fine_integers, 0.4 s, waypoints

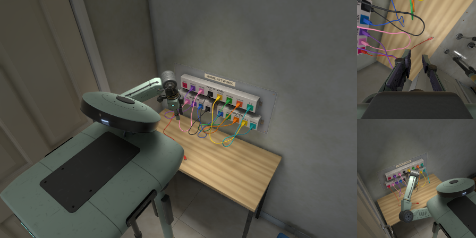R 551 111 322, 21 1 -98, -86 -48 -19, 27. Base. Camera -209 -505 1123, 59 48 -65, 59 -81 -6
55066,11078,32180,-25857,15367,-2692,2694,0,0,0

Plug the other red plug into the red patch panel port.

53161,8969,21935,-21019,22492,-1744,2695,9,4,0
